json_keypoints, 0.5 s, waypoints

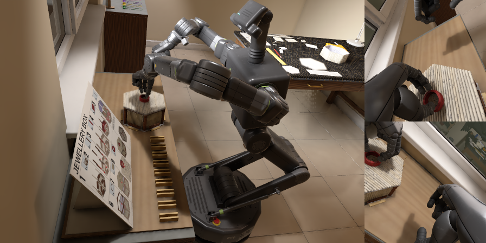R 412 -256 178, 0 0 -100, 100 9 0, 26, tips 16 18 107, 16 75 108, 6 44 74, -10 40 66, -22 39 59. L 488 -71 148, 0 0 -100, -35 94 0, 22, tips 15 -29 124, 24 -66 125, 6 -66 125, -10 -40 66, -21 -39 59. Base. Camera 585 923 775, -22 -76 -61, -98 17 14
{"right": {"points": [411.8, -256.6, 297.7, 388.7, -258.4, 177.7, 434.5, -254.1, 177.7], "thumb": [16.2, 18.4, 106.8], "index": [16.4, 74.9, 108.1], "middle": [6.0, 43.8, 74.0], "ring": [-9.8, 40.1, 65.7], "little": [-21.7, 38.9, 59.0]}, "left": {"points": [488.4, -71.0, 268.0, 481.2, -51.6, 147.9, 495.8, -90.8, 148.0], "thumb": [15.1, -28.9, 124.0], "index": [23.7, -65.5, 125.1], "middle": [6.5, -65.9, 124.9], "ring": [-9.8, -40.0, 65.9], "little": [-21.5, -38.9, 58.8]}, "base": [0.0, 0.0, 0.000]}

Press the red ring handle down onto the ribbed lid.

{"right": {"points": [411.6, -256.2, 297.8, 388.5, -258.1, 177.8, 434.5, -253.9, 177.8], "thumb": [16.1, 18.3, 106.8], "index": [16.4, 75.0, 108.1], "middle": [6.0, 43.4, 73.7], "ring": [-9.9, 40.9, 65.1], "little": [-21.5, 38.9, 59.2]}, "left": {"points": [488.8, -67.4, 260.6, 482.6, -51.0, 140.5, 495.1, -84.7, 140.6], "thumb": [15.3, -36.2, 122.3], "index": [23.4, -62.7, 123.8], "middle": [6.0, -63.1, 123.5], "ring": [-9.8, -40.6, 64.1], "little": [-21.4, -39.1, 58.1]}, "base": [0.0, 0.1, 0.000]}
